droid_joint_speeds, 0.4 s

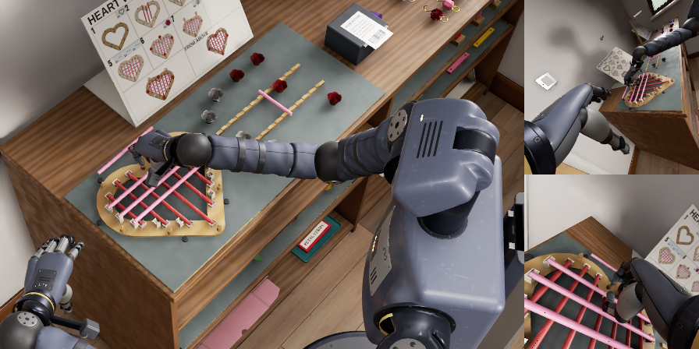R joints 22 21 -15 91 -7 -74 48, 620 -320 43, 13 -6 -99, 84 -53 14, 6, tips 18 32 105, 18 62 107, 6 43 71, -10 41 61, -22 40 55. L joints 71 18 -46 45 108 -81 -70, 661 70 247, -2 -40 -91, -5 91 -40, 96, tips 15 12 123, 21 -106 124, 4 -106 125, -13 -107 122, -28 -104 102. Torso joints 709. Camera 296 711 1621, 3 -56 -83, -99 -14 5

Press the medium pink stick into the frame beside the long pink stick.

[0.67, -0.02, 0.05, -1.05, 0.35, 0.18, -0.41, 0.93, 0.000, -0.002, 0.003, 0.000, 0.002, 0.000, 0.000, 0.000, 0.005, -0.002, 0.003, 0.009, 0.001, 0.001, 0.009, 0.00, 0.00, 0.00, 0.00, 0.00, 0.00, 0.00, 0.00, 0.000, 0.000, 0.000, 0.000, 0.000, 0.000, 0.000, 0.000, 0.000, 0.000, 0.000, 0.000, 0.000, 0.000, 0.000, 0.000]
